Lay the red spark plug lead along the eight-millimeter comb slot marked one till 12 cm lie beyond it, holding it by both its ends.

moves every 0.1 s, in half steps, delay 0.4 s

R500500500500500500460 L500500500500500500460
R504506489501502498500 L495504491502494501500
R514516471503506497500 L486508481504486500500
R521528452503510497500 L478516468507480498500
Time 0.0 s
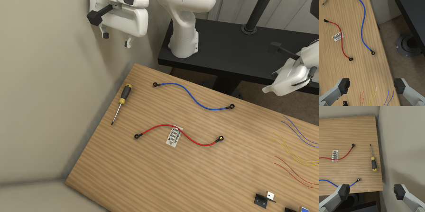C570 R453609340472581448413501549080e528567468 L580634308452588501563533570080e693545366

R528536440503512497500 L472520461508474501500
R529542432504514495500 L468524455510470502500
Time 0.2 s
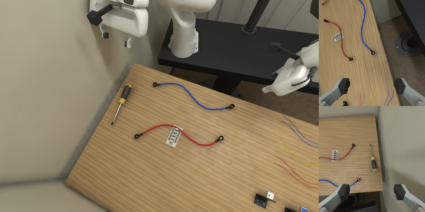C570 R454610340472581448413502550079e527566467 L579634307452588500561533572079e692545366

R531546426505514493500 L465526452510468502500
R531548426504514495500 L465526452510466502500
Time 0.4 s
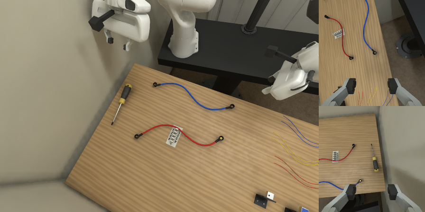C570 R456612335471582451416502554040e526562462 L577636304453588499556531577040e688545364

R529550426504516495500 L464528456510466502500
R527554427504516495500 L464530456510466502500
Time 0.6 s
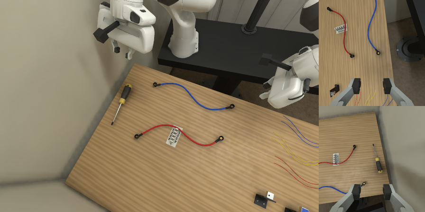C570 R459617327470583454419503558040e525556453 L573638299453588497546528584040e682545360

R524556428504514495500 L464532456509466504500
R521548442503512497500 L470528462507470503500
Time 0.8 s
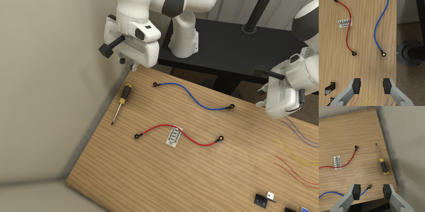C570 R463622319469585458423503563040e524551443 L569641293453588495535524591040e677546355

R514536458503510499500 L479522472506478502500
R509528467501506498500 L481516482503484503500e470512495
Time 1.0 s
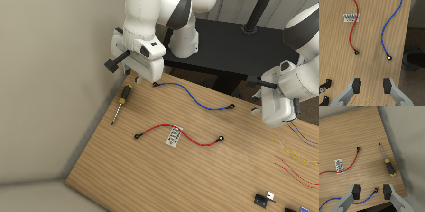C570 R466628311468586462427503569040e522547431 L565644289454588492522520595040e671547350

R508526469501506498500 L483514483503486503500e465512508
R507534466503508497500 L480518479503484503500e457514511
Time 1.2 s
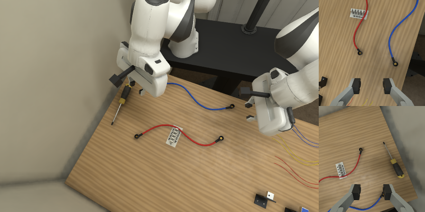C570 R468633305467588464430503572040e521546425 L562647285454588491513517598040e669548348

R509548454503512497500 L474528473506476502500e438524514
R508566443503516497500 L466540467509468504500e423534521
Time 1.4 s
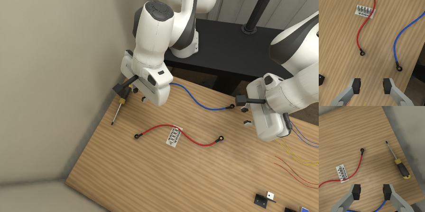C570 R469637300466588467433503575040e519545415 L560650282454588489503515599040e663550345

R503574443503516497500 L464544466509466506500e415544531
R498572450503514499500 L469544470509466506500e414550539
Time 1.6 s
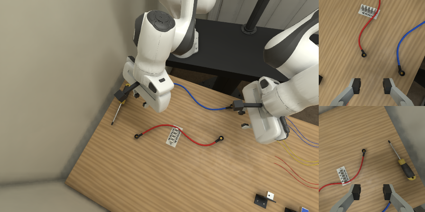C570 R470640296466589469436503577040e517545410 L558652279454588487497513599040e659552346

R491570462503514499500 L470542477507470505500e419556548
R489562472503512499500 L477538482505476504500e424560556
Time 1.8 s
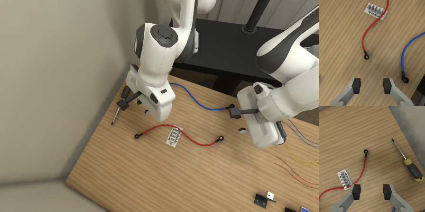C570 R471648290465590473441502581040e513546400 L554656276454588485485509599040e650555348

R490544483503508499500 L483530489503482503500e439558557
R488530491500504500500 L487516495501488503500e457548550
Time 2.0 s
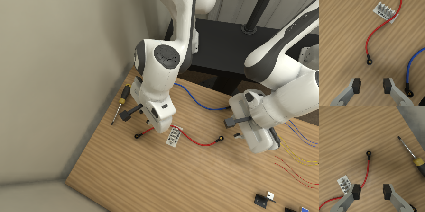C570 R471656284464590476446501584040e508548390 L551661272455587483472504596040e641561352

R493514497500502500500 L492506499499494502500e474530533
R498506499 L496502499500498500500e489514517
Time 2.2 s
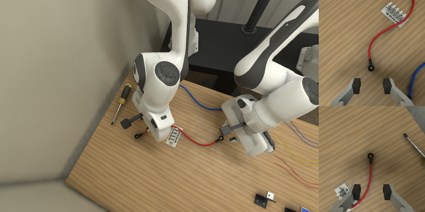C570 R470663281464591479451500587040e505551383 L548665270455587481463501593040e632567358

hold
hold
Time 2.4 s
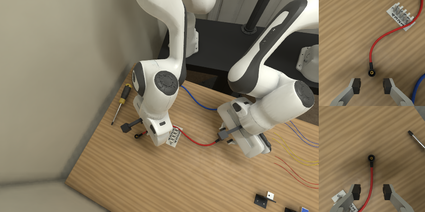C570 R468667279464591481453500588040e503553380 L546667269455587480459500591040e627573364

hold
hold
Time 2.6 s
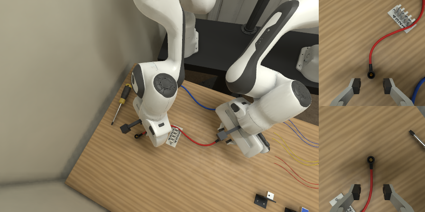C570 R468667279464591481453500588040e503553379 L546668269455587479458500591040e626575365

R493512497500498500500 L495512496500504500500
R488526493500496500500 L488526491500508500500
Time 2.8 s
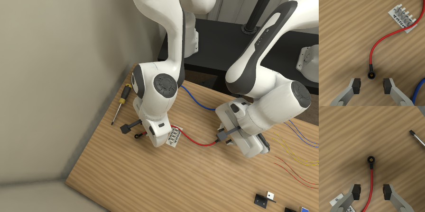C570 R468667279464591481453500588040e503553379 L546668269455587479458500591040e626575366

R484536492500496500500 L484536485500510500500
R484536492498496499500 L483536489500510500500
R484534492 L484534492
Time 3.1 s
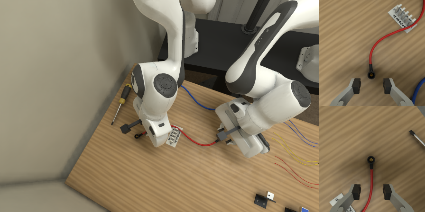C570 R468667279464591481453500588040e502553379 L546668269455587479458500591040e625575365

R486534492 L486530492
R491524494 L489522496499500502500
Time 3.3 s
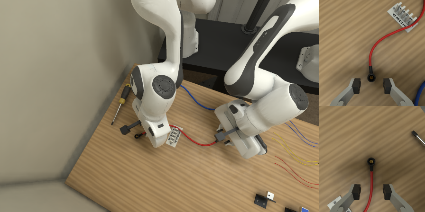C570 R466671278464591480451499587040e500555376 L544672268455587481461500592040e623578363

R493518495 L491516496
R496510499 L494510500
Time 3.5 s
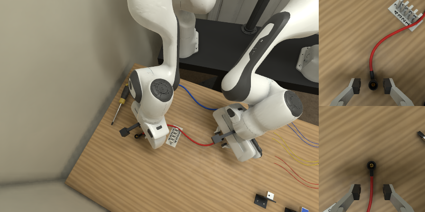C570 R464675277465591479450500587040e498557373 L542675267454587483464500593040e621581361

R500506500 L498506499
hold
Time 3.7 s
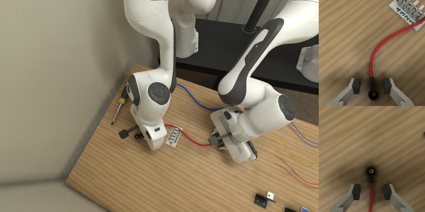C570 R463679277465591479450500587040e497559371 L541679266454587483464500593040e620583360

hold
R500500500500500500460 L500500500500500500460
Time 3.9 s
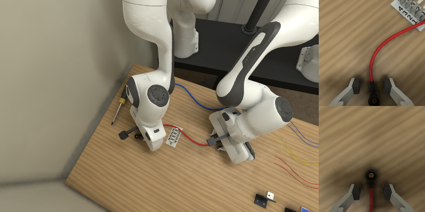C570 R462680276465591479450500587040e497560370 L540680266454587483465500594040e619584359

hold
hold
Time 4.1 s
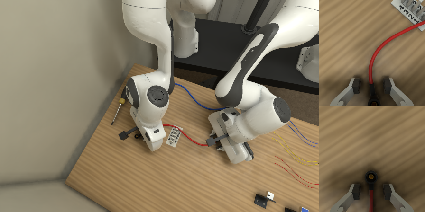C570 R462681276465591479450500587040e496560370 L540681266454587482465500594040e619584359

hold
hold
hold
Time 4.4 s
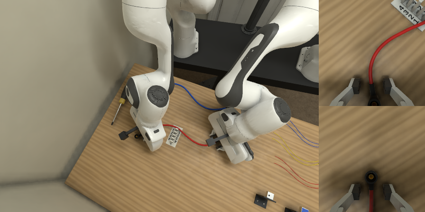C570 R462681276465591479450500587037e496560370 L540681266454587482465500594040e619584359

hold
hold
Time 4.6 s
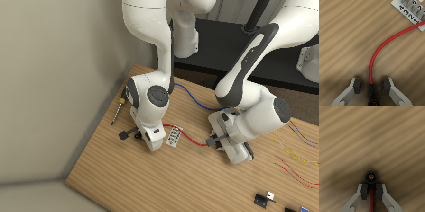C570 R462681276465591479450500587009e496560370 L540681266454587482465500594015e619584359

R500492500 L500490500
R500476500 L500474500e505490509
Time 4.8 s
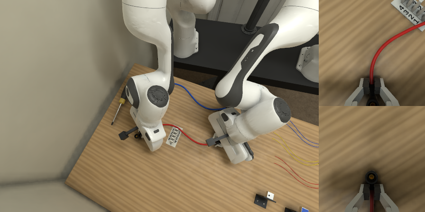C570 R462681276465591479450500587008e496560370 L540681266454587482465500594009e619584359

R497460503500504500500 L500462500500504500500e510484508
R492456510500512500500 L498458499500510500500
R489462517502520501500 L496460499500516500500
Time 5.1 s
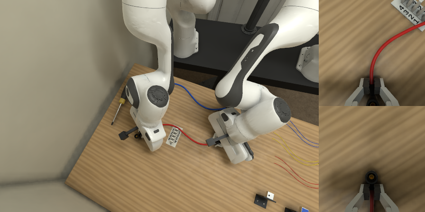C570 R462680276465591479450500587008e497560370 L540680266454587482465500594009e619584359

R486470525502526501500 L494470500500522500500
R485482528500532500500 L490484498500528500500
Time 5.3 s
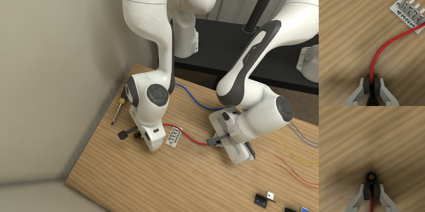C570 R462676276464591479451501587008e498558373 L540676266453587483466500594009e620582360

R481496531500536500500 L489494496500530500500
R482502534502538501500 L488500497502530501500
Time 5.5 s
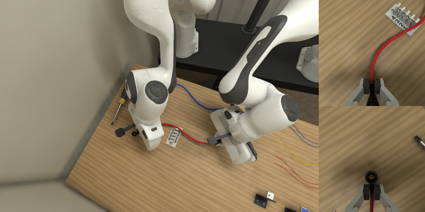C570 R461671278463591482458500591008e499556376 L539671266452587486471500596009e622579360

R482502534502536501500 L489502500502530501500
R482500534500536500500 L488500497500530500500
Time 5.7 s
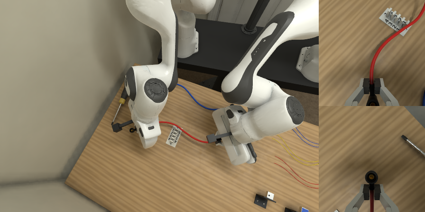C570 R459669282461591487469501595008e500554378 L538669265451587491482501598009e623578358

R484500535500538500500 L488502497500530500500e495512481
R484502535500536500500 L488502497500530500500
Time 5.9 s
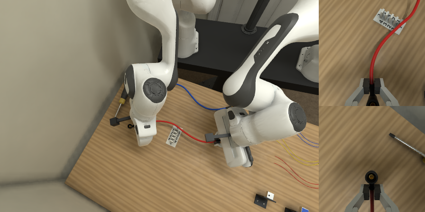C570 R457670285459591493484500599008e501554379 L537669265450587497494500600009e623579355

R486502535502536501500 L489502496502530501500
R487502533502536501500 L487500495502528501500
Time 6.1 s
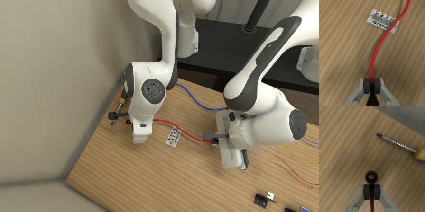C570 R455669289459591499498500600008e501553379 L535669265451587503506500600009e623579352

R490502530500532500500 L486502497500528500500
R490506526500528500500 L487506499499524502500
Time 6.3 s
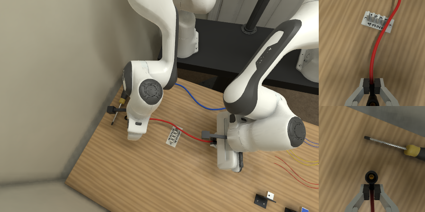C570 R454670293459591504512501599008e502553380 L534670265451587509518500598009e622581350

R493510519501520498500 L493510497499516502500
R496512511503512499500 L497512497500510500500
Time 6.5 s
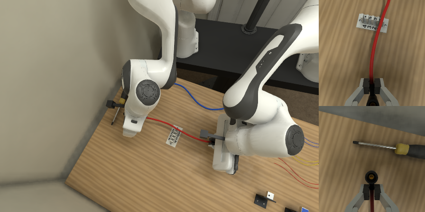C570 R452670297460591510526500596008e502552381 L533670264453587515529500596009e622582346

R497508507502506501500 L498508499
R499504504500502500500 L501504496500500500500
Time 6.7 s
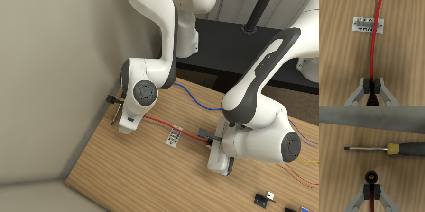C570 R451670300461591514537501593008e502552381 L531670264454587519538500592009e621584344

L501500498
hold
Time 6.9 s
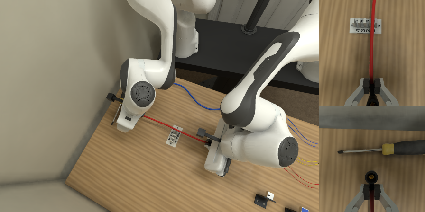C570 R451672301463591517541500591008e501553380 L530672264455587521542500591009e621585343

hold
hold
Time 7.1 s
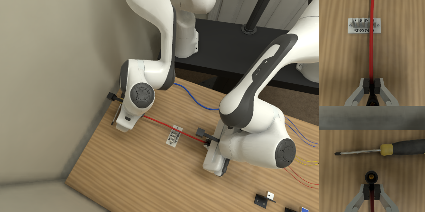C570 R451672302463591517542500591008e501553380 L530672264455587521543500590009e620586342

R498506499 L503504499
R500510500 L503510499
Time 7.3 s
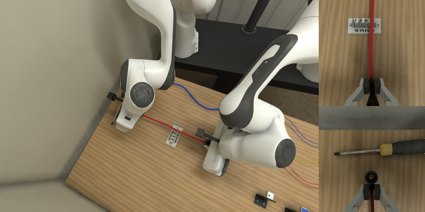C570 R451672302463591517542500591008e501553380 L530672264455587521543500590009e620586342

R499516502 L503514499
R499516502 L503516499
R498518499 L501518496
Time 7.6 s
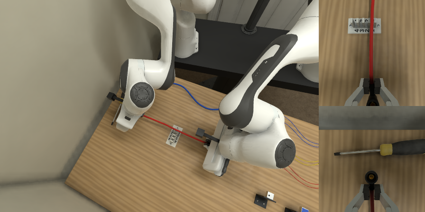C570 R451672302463591517542500591008e501553380 L530672264455587521543500590009e620586342

R498518499 L501520496
R499520502 L503518497
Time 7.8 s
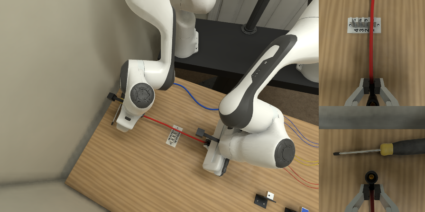C570 R451674302463591517542500591008e501553379 L530674264455587521543500590009e620587342

R499518502 L503516499
R500514500 L503514497e494510504
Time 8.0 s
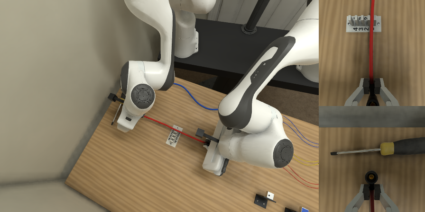C570 R451676302463591517542500591008e500554378 L530675264455587521543500590009e620588342

R500510500 L503510497
R503506499 L503506499
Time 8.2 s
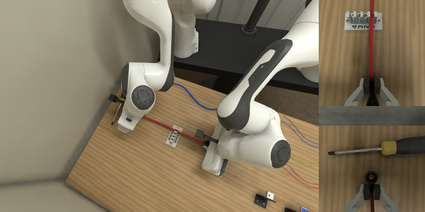C570 R451678302463591518542500591008e499555377 L530678264455587521543500590009e619588341

R505502498
hold
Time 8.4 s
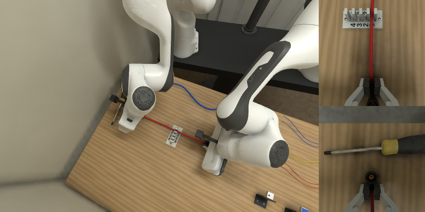C570 R451679302463591517542500591008e499555376 L530679264455587521543500590009e619589342

hold
hold
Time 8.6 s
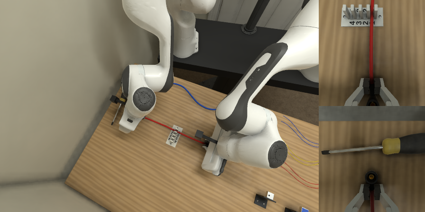C570 R451680302463591517543500591008e499556376 L530680264455587521543500590009e618590342

R501500498500500500540 L500500500500500500540
R503500499500500500540 L500500500500500500540
